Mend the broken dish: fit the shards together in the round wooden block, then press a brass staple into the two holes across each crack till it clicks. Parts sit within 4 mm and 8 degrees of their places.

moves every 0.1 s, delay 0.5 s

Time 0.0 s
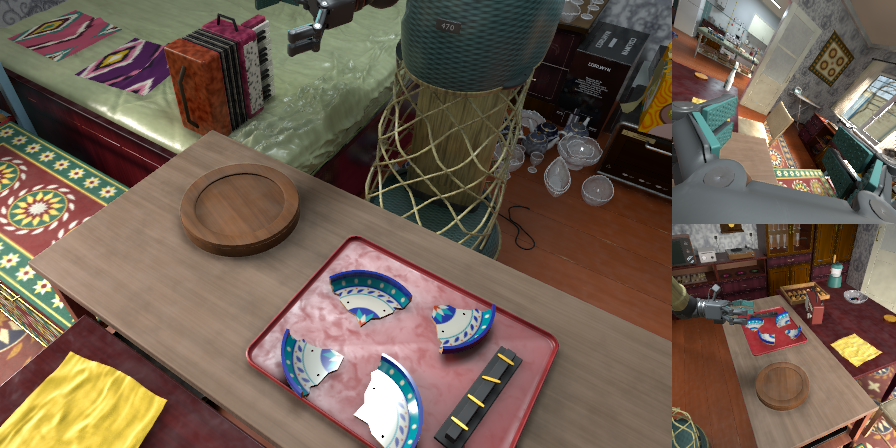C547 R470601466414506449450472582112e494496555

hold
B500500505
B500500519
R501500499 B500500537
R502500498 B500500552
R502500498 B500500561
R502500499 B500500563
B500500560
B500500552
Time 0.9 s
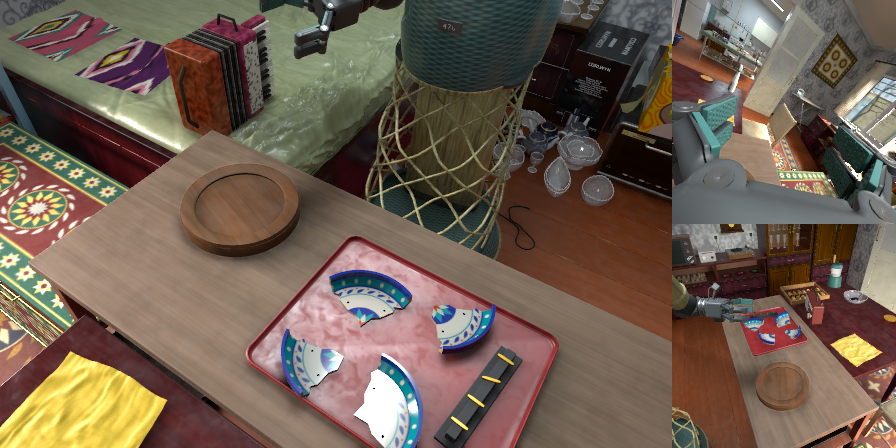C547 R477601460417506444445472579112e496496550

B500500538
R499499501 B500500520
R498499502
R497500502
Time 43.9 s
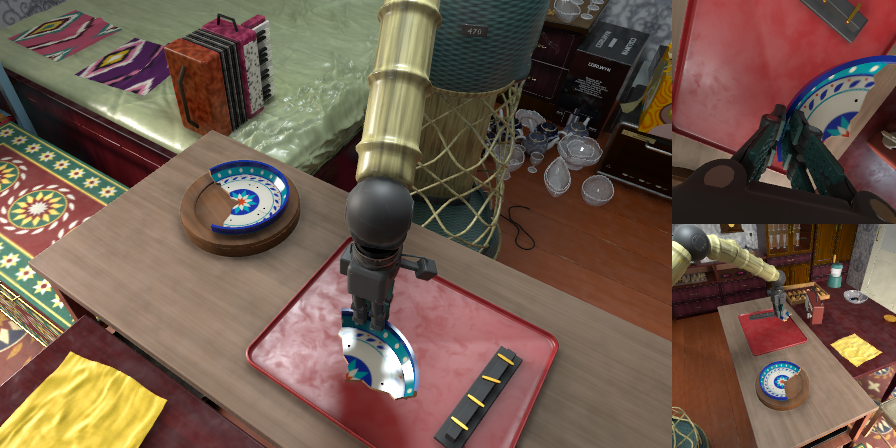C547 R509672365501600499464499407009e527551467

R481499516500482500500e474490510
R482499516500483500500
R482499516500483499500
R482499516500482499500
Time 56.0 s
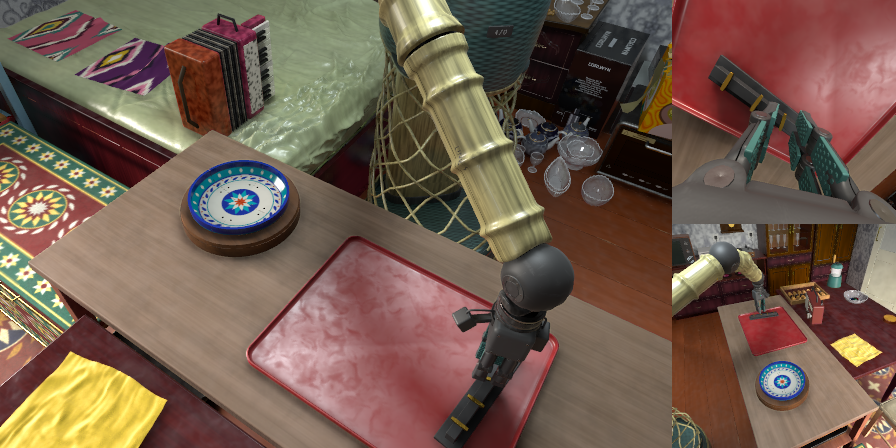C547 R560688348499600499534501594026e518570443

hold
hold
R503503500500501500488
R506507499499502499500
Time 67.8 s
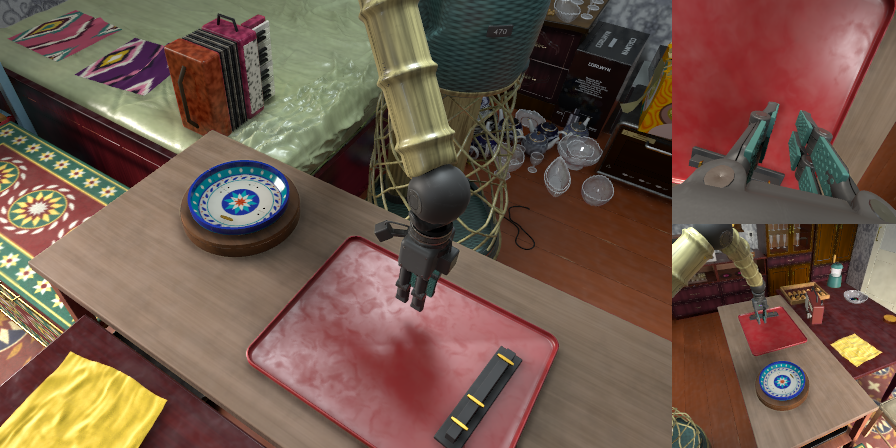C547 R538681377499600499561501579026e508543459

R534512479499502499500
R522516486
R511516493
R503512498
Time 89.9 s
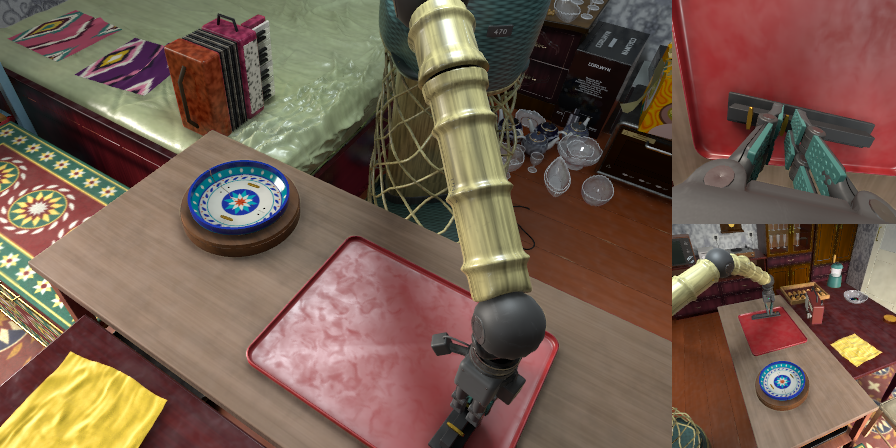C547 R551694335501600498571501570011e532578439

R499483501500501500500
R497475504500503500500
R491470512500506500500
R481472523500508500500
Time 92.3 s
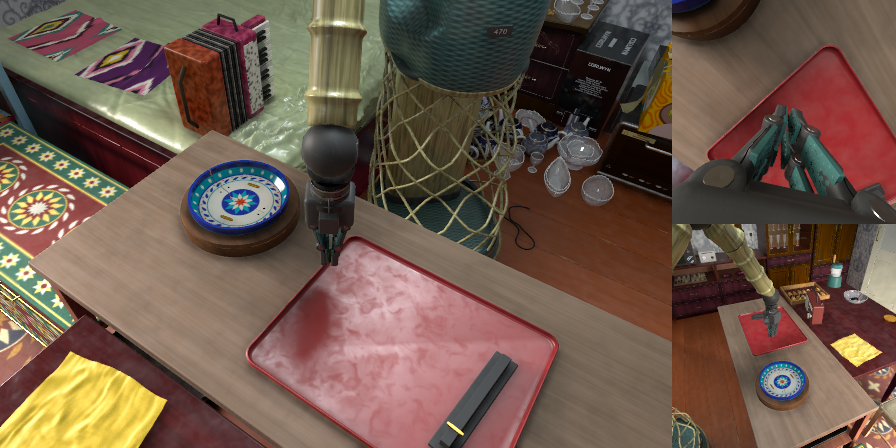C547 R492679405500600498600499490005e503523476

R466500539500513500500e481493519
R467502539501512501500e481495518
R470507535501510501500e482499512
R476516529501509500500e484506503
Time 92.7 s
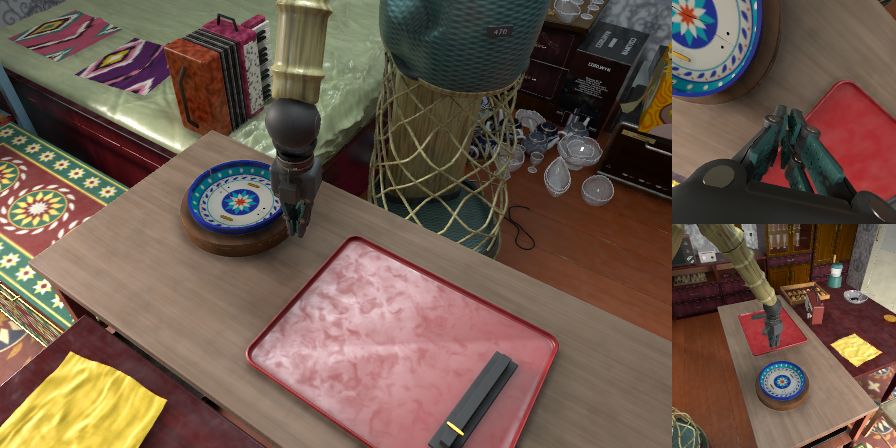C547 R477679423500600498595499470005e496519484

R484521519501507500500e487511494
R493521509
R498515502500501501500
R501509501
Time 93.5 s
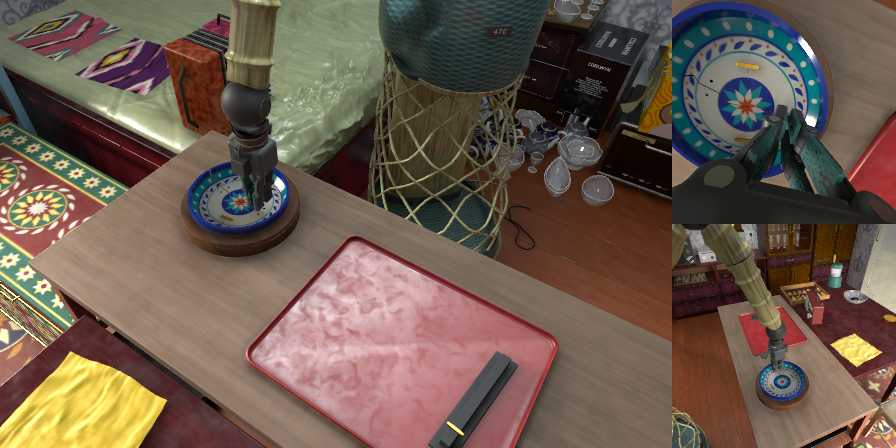C547 R458689445500600499585500447005e483521489

hold
hold
hold
R501499500
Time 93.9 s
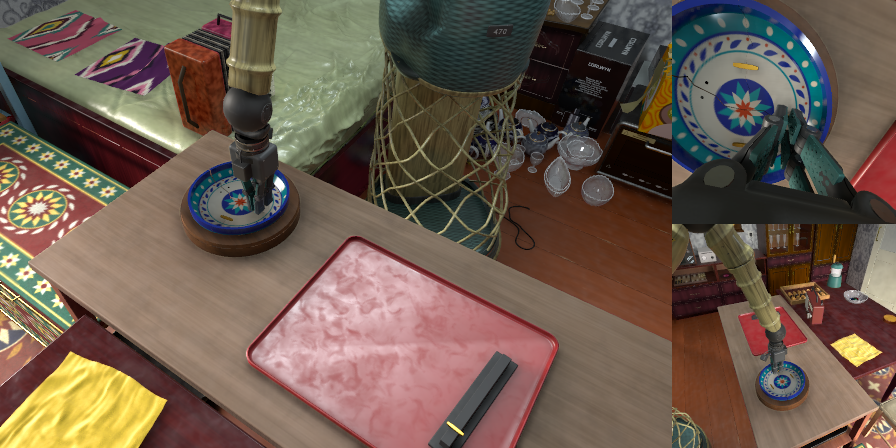C547 R459690445500600499585500447005e482522488

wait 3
R499503500
R499505500501499499500
R499505500
R500503500
R501503500
R501504500
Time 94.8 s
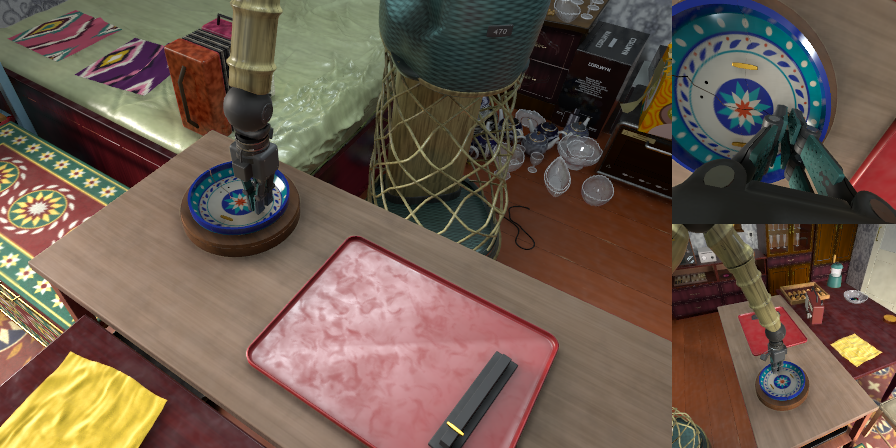C547 R459690445500600499585500447005e482522488

R500507500
R500509500
R500507500
hold
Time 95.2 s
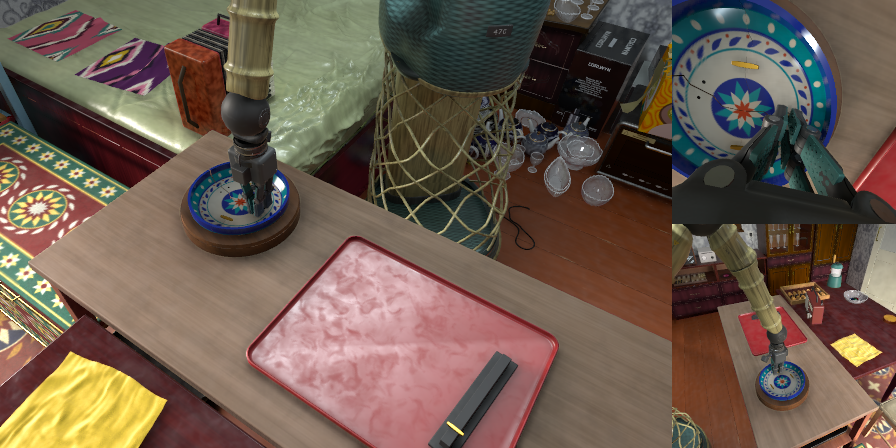C547 R458692445501600500585499448005e481524487

R500503500
R500499500
hold
hold
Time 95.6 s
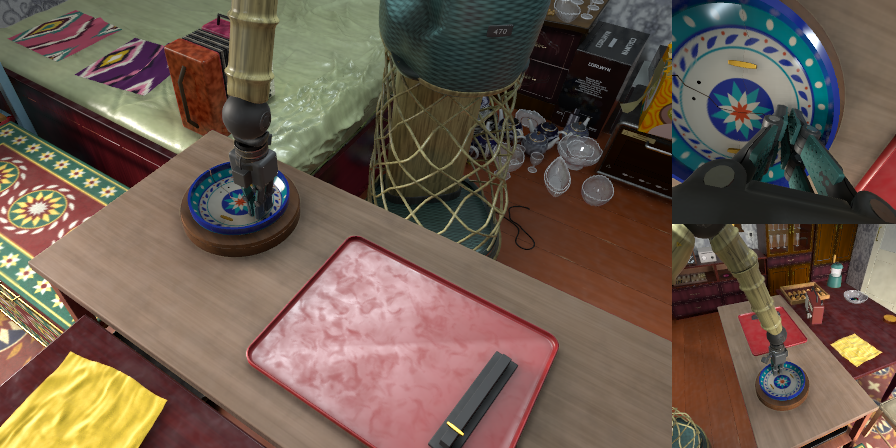C547 R458694445500600499585499448005e480525486

R501497500500500500520
hold
hold
R501497501
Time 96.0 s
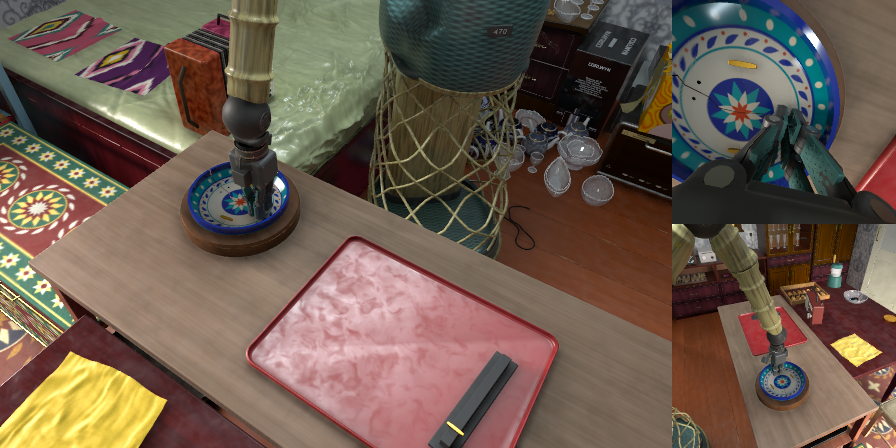C547 R458694445501600500585499448005e480525486

R501492500
R501485499
R505476494500498500500
R511471487500495500500
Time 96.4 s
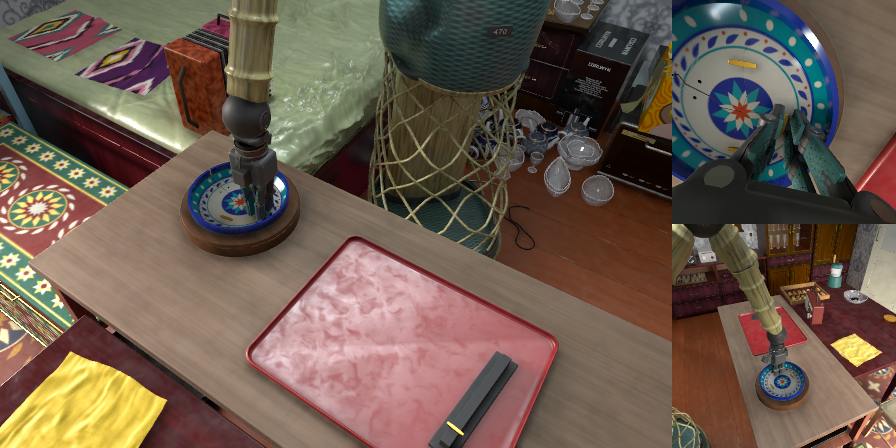C547 R458693445501600500585499448026e481525486

R520475474500491500500
R527484464500489500500
R531494458500487500500
R532500457500486500500
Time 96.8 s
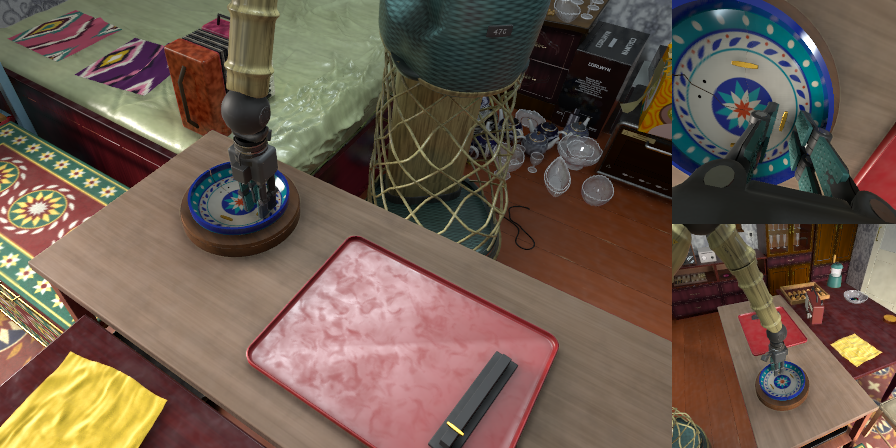C547 R459689444501600500586499448026e483521490

R532501457500486500500
R532500457499486500500
R533500456499485500500
R533501457499484500500
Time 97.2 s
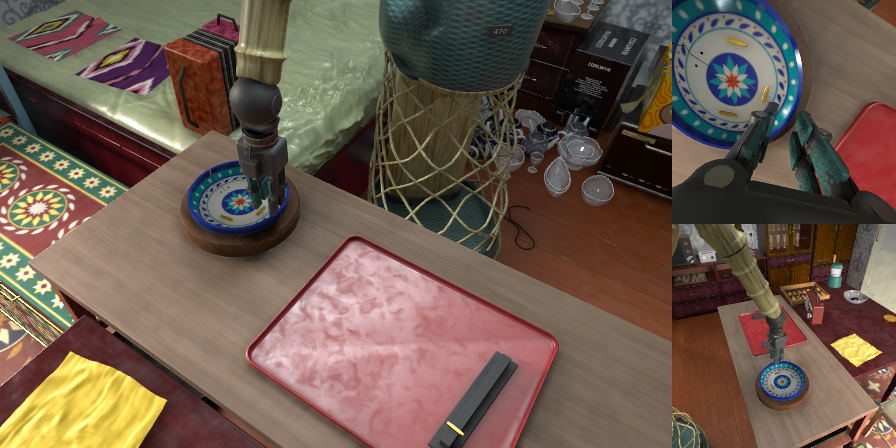C547 R468679432500600500592499461026e491518487

R532501456499484500500
R532501456499484500500
R532501457499484499500
R533501457499483499500
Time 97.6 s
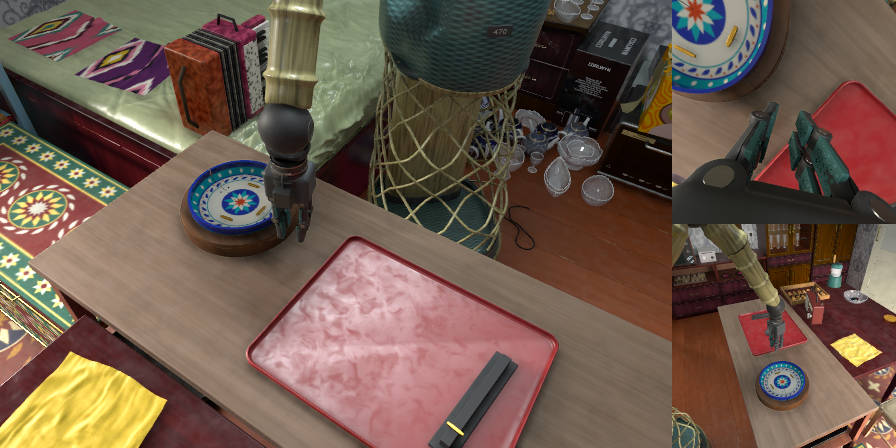C547 R482680412500600500598500482026e499524478

R532500457499483500500
R532501457499484500500
R533501457499484499500
R533501457499484499500
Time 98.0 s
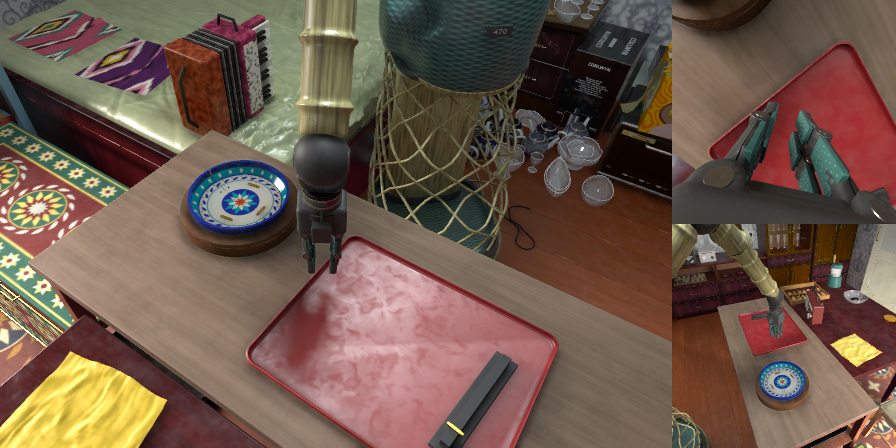C547 R496680393500600500600500506026e504531469

R532501457499484500500
R532501457499485500500
R533500457499485500500
R533501457499486499500
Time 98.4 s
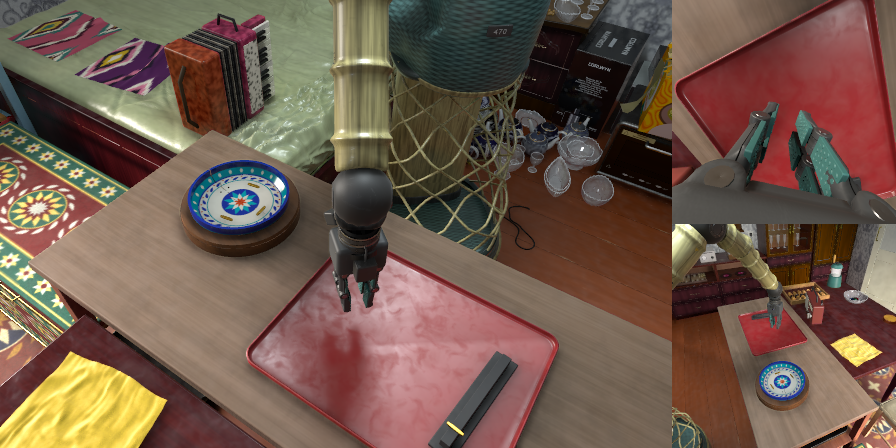C547 R510680374500600499595500531026e509541460

R532502457499487499500
R531504458499487500500
R530508461499488500500
R526512466499490500500
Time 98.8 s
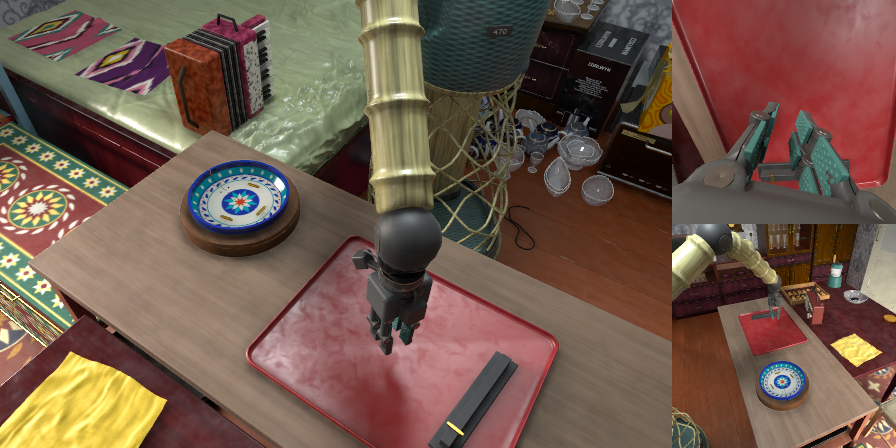C547 R524681355500600499585500552026e516554450

R517516477499493499500
R508517489
R503512496498499500500
R501506499
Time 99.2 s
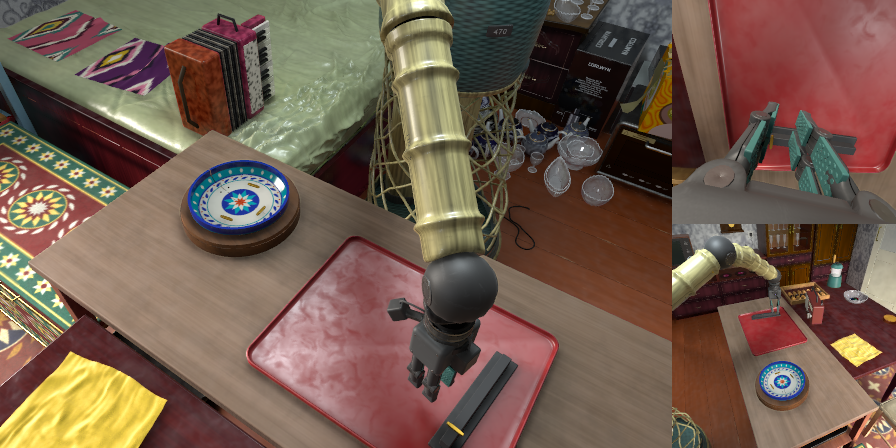C547 R538682336501600499573500569026e525572442

R500502500
R500501501500500500500
hold
R500499500
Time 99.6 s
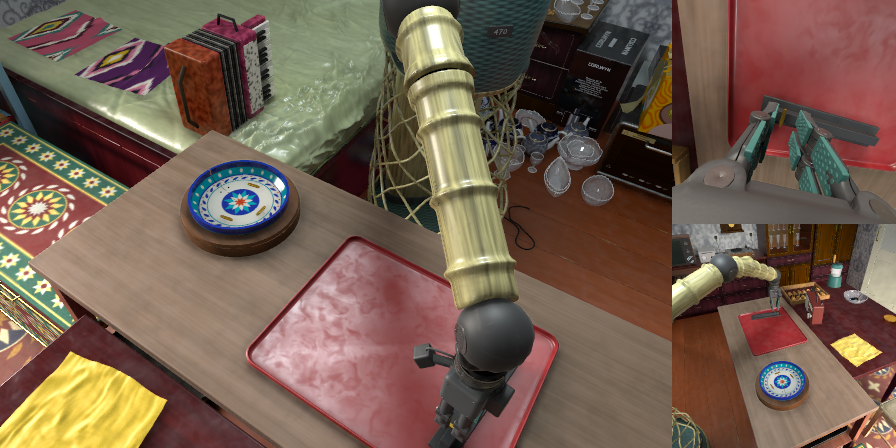C547 R544689328501600499567500575026e529584438

R500499500500500500488
R500503500
R499508500500501500500
R499510500
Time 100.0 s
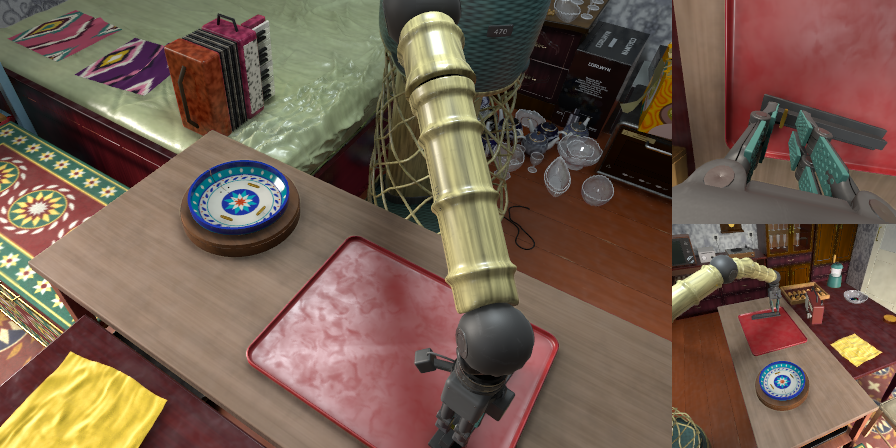C547 R544690327501600498566501575026e529584438

R500508500
R501505500
R501502500
R500501501
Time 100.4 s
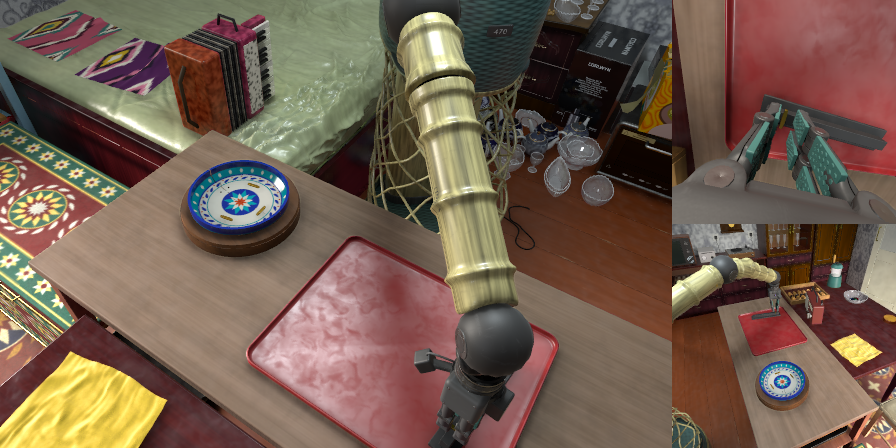C547 R544691327501600498566501575014e529585438

hold
hold
hold
R501499500500500500486
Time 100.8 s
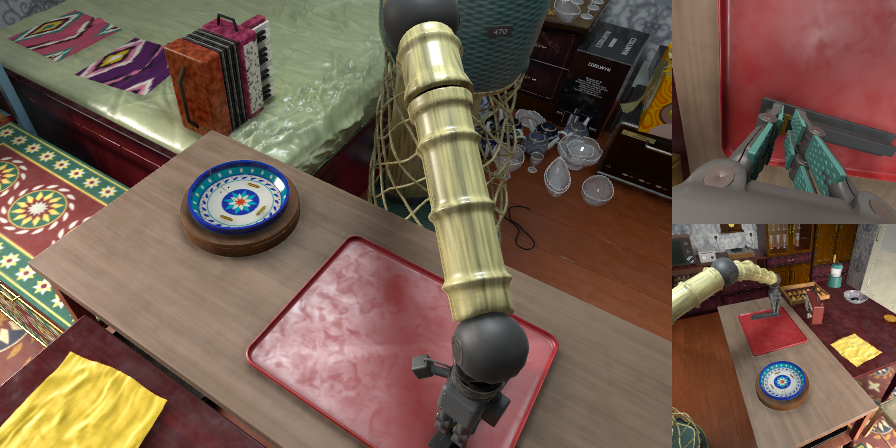C547 R544694327501600498567501574014e530587437

hold
hold
R500500500
R500497500
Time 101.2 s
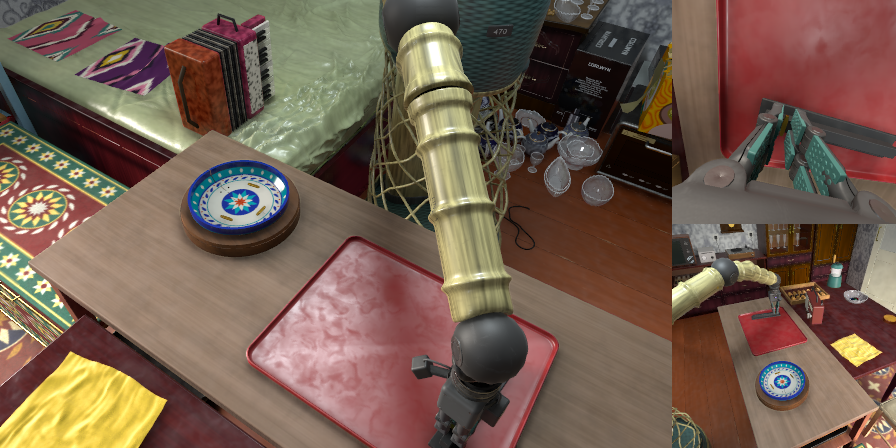C547 R543694327501600498567501574014e529587437

R500491500
R499482502500501500500
R497474505500504500500
R489471514500507500500
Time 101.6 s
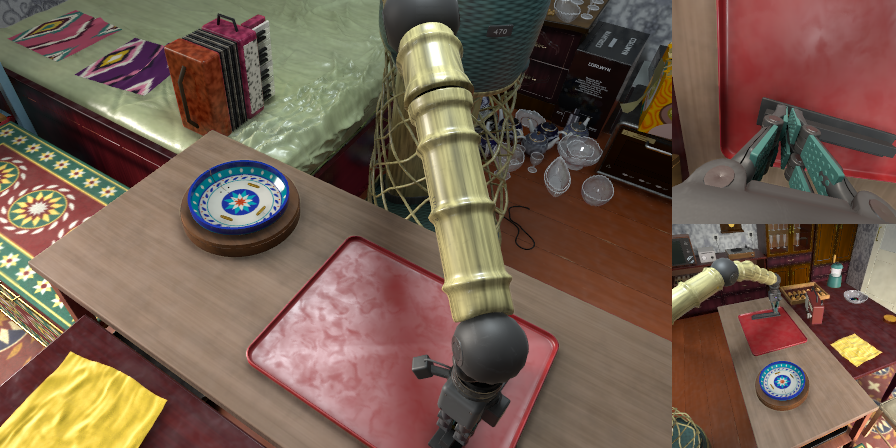C547 R544694327501600498567501574005e530587437

R479473526500509500500e478455514
R472480535501510500500
R468489540501511500500
R467496542501513500500
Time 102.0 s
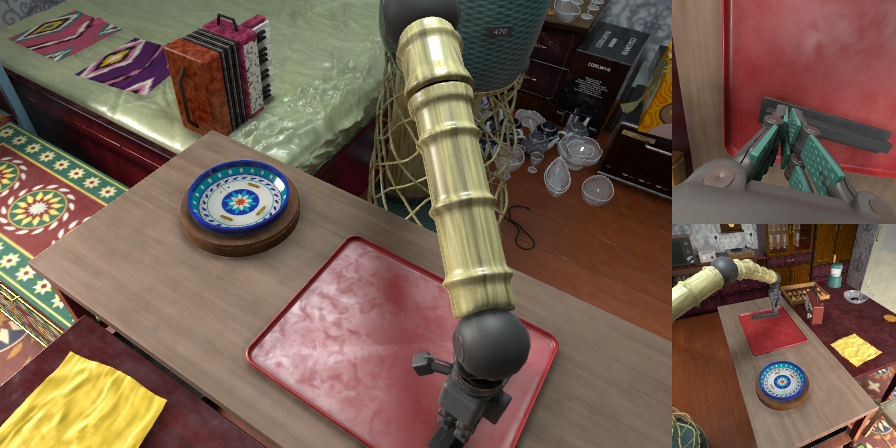C547 R543689328501600498568501573005e529581439

R466499542501514500500
R466499542501514500500
R466499542501513501500
R466499542501514501500
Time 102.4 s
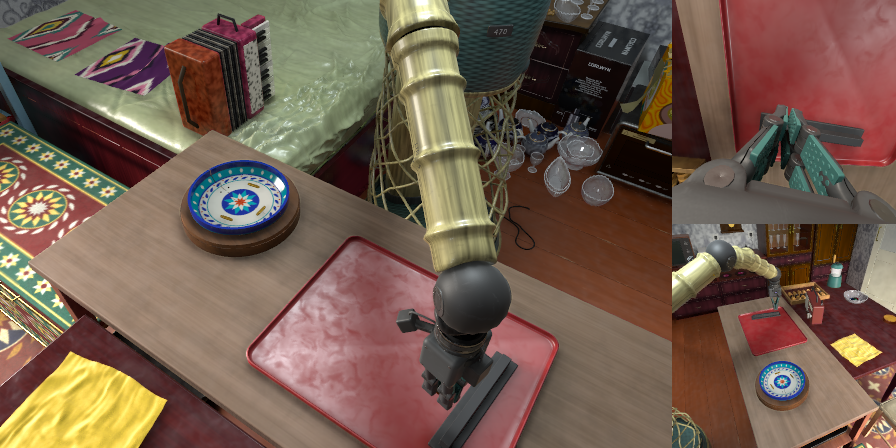C547 R534679340501600497577501563005e519561446

R467499542501515500500
R467499542501515500500
R466500542501515501500
R466500541501515501500
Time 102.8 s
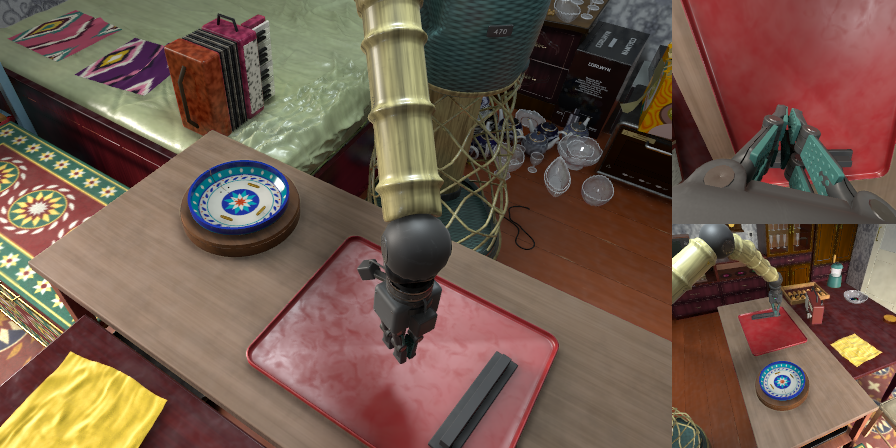C547 R519679358501600497589500546005e510546456

R467499541501515500500
R467499542501516500500
R467499542501516500500
R467499542501515501500
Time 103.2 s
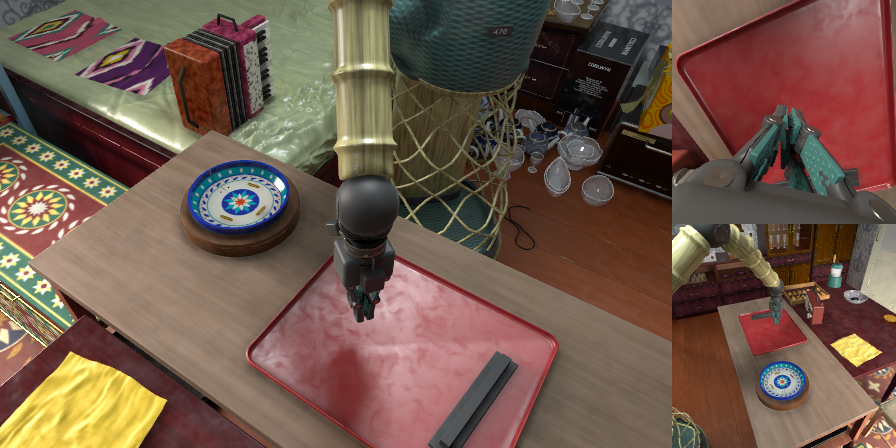C547 R505679376501600498597500526005e504536465

R467499541501515501500
R467499542501516500500
R467499542501515500500
R467500542501515500500
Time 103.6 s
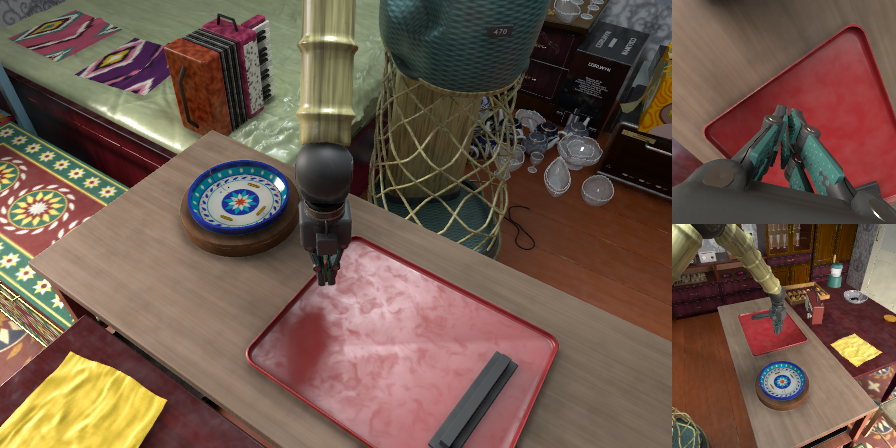C547 R490679395501600498600499502005e498528474

R467499541501515501500
R467499541501514501500
R467499541501513500500e482493521
R467500542501513500500e480494522
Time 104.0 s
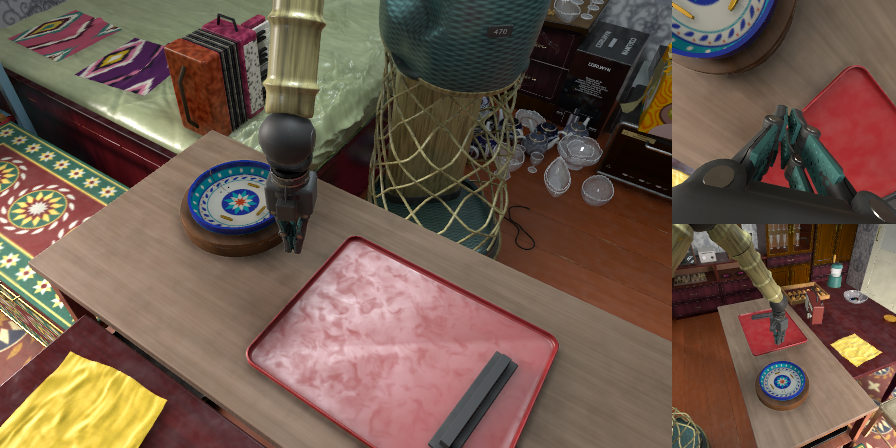C547 R476679413501600499598499479005e492522482

R467500542500513500500
R467500541500513501500
R468500541501512501500
R470506538501511500500
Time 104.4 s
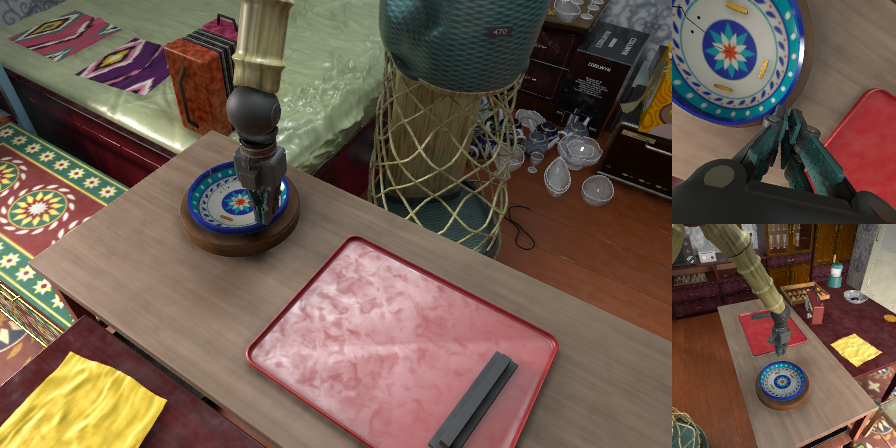C547 R461679432500600499591499458005e485518491

R475515532501509500500
R482521522501507501500
R492522510500504501500
R499516502
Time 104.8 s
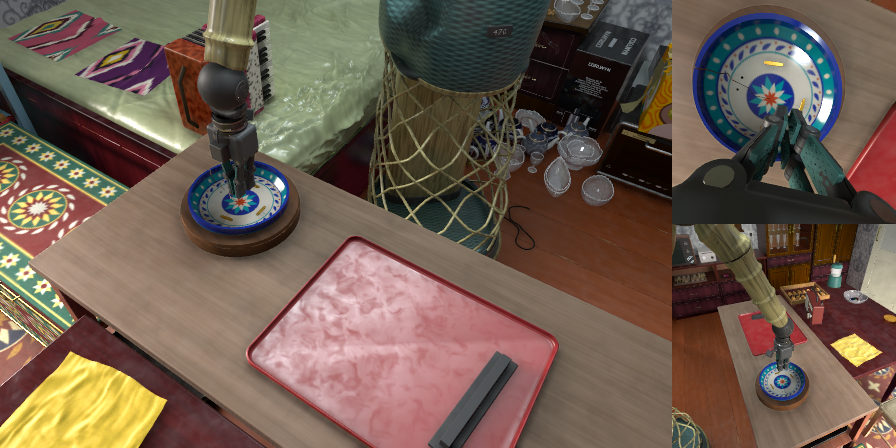C547 R446679450500600499581499441005e477516501

R501509500
R501504500500500500500
hold
hold
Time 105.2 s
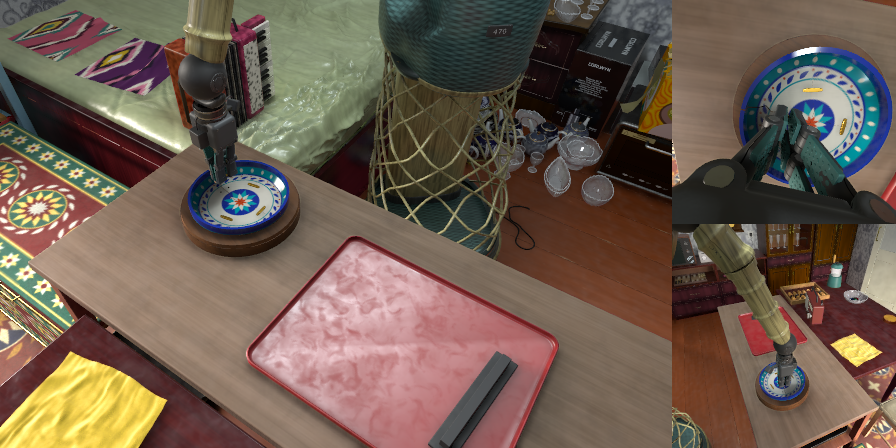C547 R437686462501600500573499431005e469521502

R500499500
hold
R500500500
R499503500
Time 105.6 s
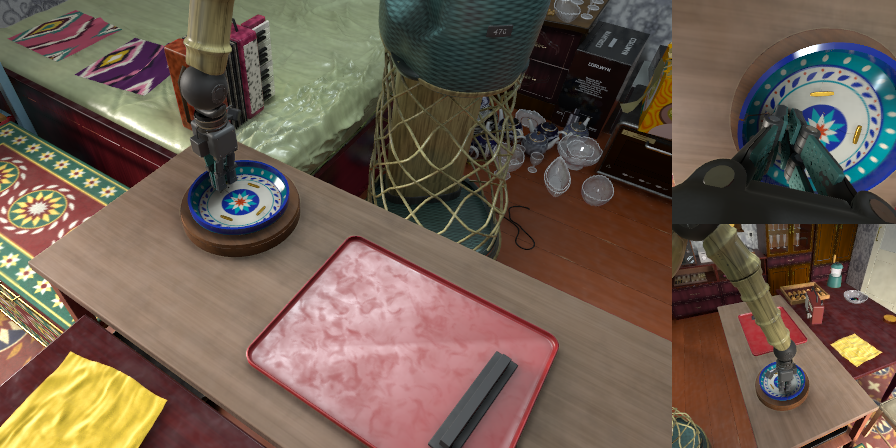C547 R437690462501600500572499431005e468523501

R498504500
R499504500
R500503500
R501504500
R501506500
R501508500
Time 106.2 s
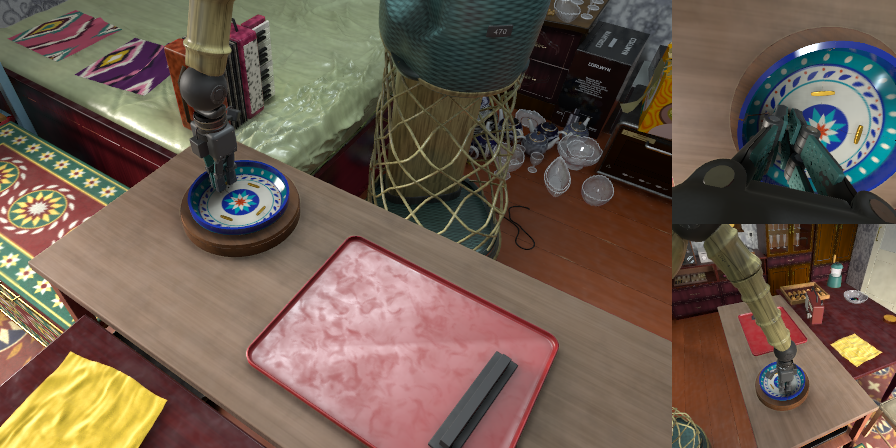C547 R436691462501600500572499431005e467523500

R501507500
hold
R500504500
R500500501
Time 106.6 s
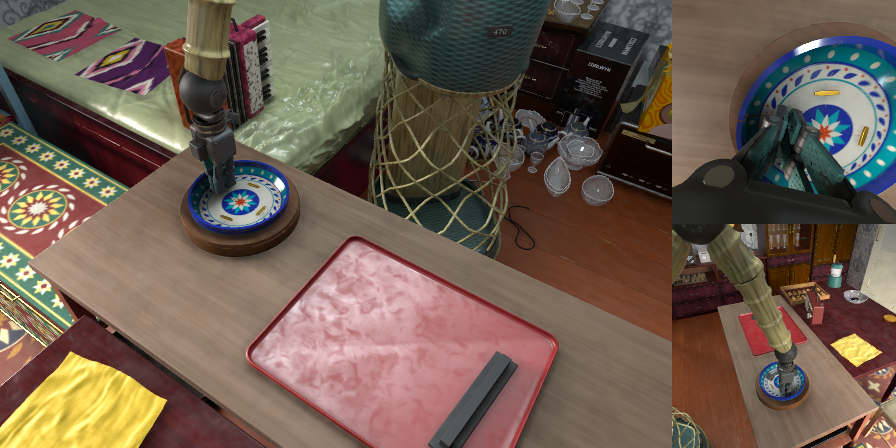C547 R436693462501600500572499431005e466525499

R500498501
hold
R501498500
hold
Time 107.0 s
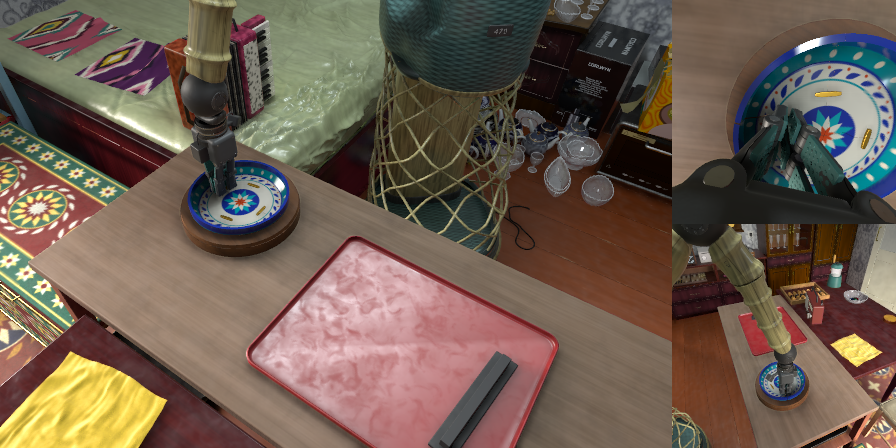C547 R436694462500600499572500431005e466525499

hold
R501499500500500500522
hold
hold
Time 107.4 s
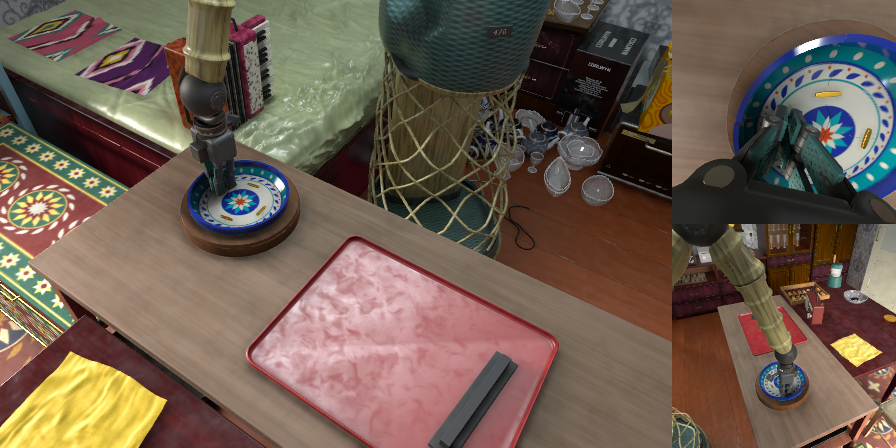C547 R436694462501600500572499431005e466525499

hold
R500499500
hold
R501496500
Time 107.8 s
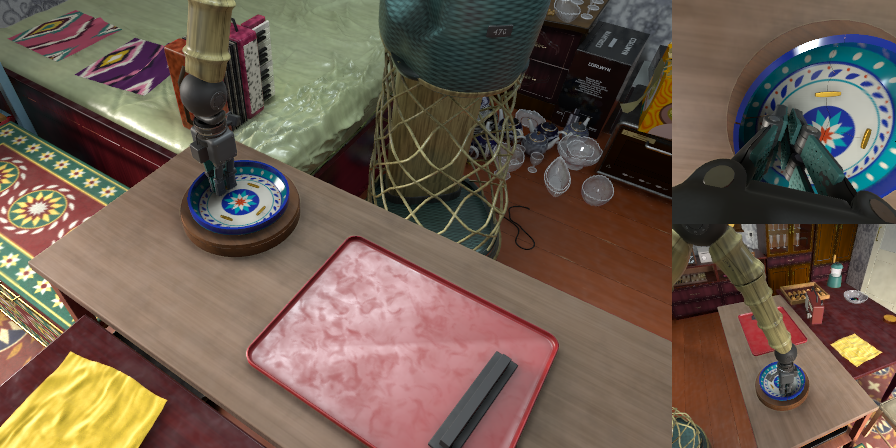C547 R436694462501600500572499431020e466525499

R501491501
R501483501
R500476501
R502468502
R507461505
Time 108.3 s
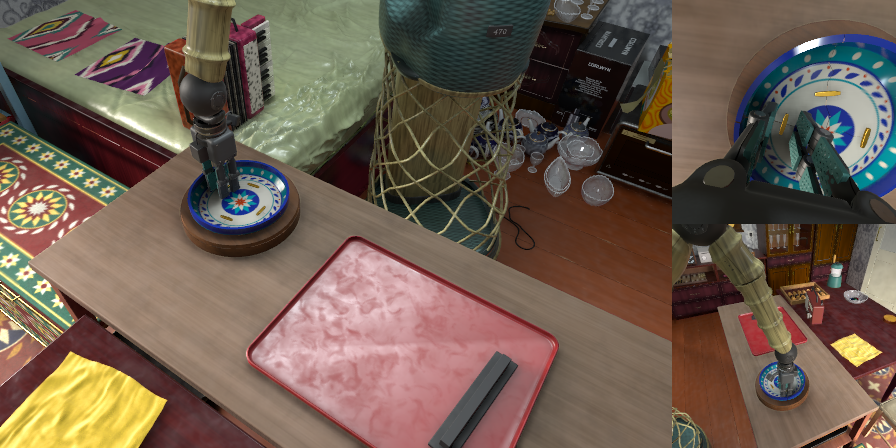C547 R436693462501600500572499431028e466525499

R512459512
R517462518
R520470520
R519478520
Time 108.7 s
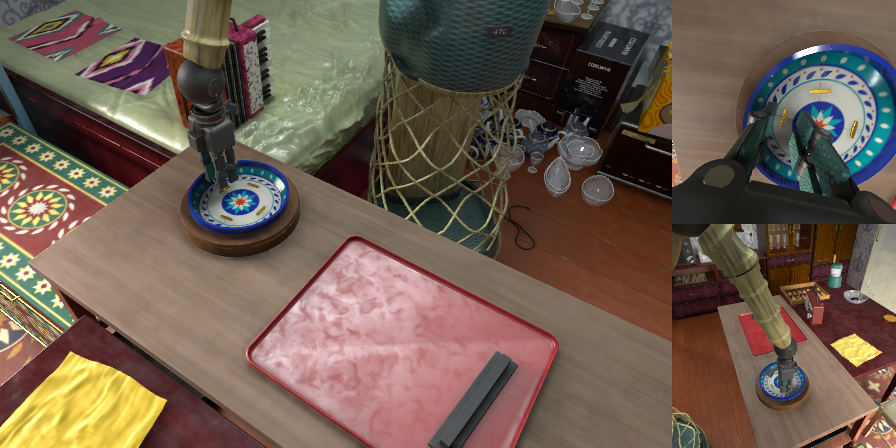C547 R436683462501600500572499431028e471518504

R516485516
R512491511
R507495507
R503498503
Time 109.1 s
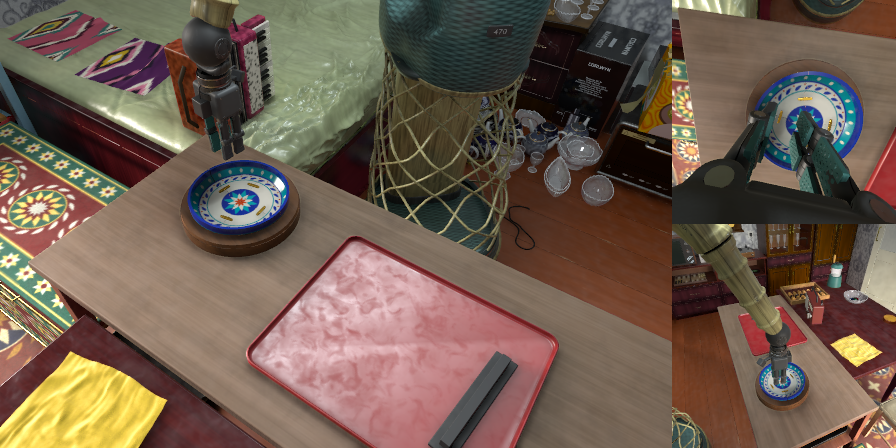C547 R443667469500600499572499431028e482505516

hold
hold
hold
hold
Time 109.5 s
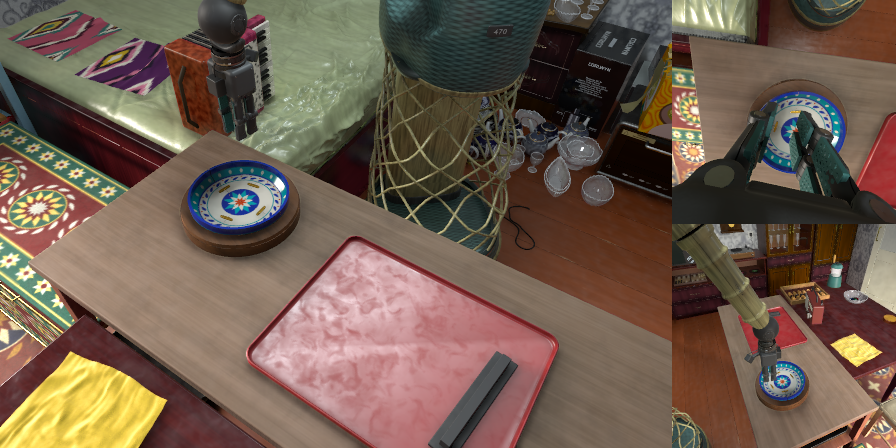C547 R448662474500600500573499431028e487501521

hold
hold
hold
hold
